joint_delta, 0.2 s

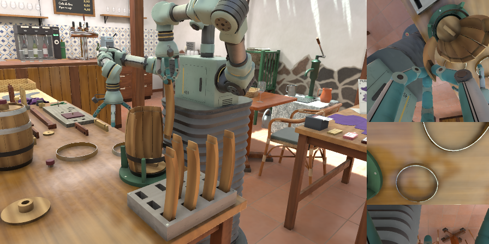R joints 105 52 -107 127 -115 96 -15, 391 -231 149, -1 0 -100, -50 -87 0, 142, tips 0 -108 127, 96 55 129, -95 55 129. L joints 135 25 -96 116 -74 104 54, 299 68 380, -11 0 -99, 99 1 -11, 3, tips 0 16 147, 5 -4 145, -5 -4 145. Torso joints 372. Base. Camera 966 925 545, -63 -72 -30, -76 65 3

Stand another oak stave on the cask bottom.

Rt500499499i500500500m499500499 L487491497497495488507511t500477487i477514481m522514482
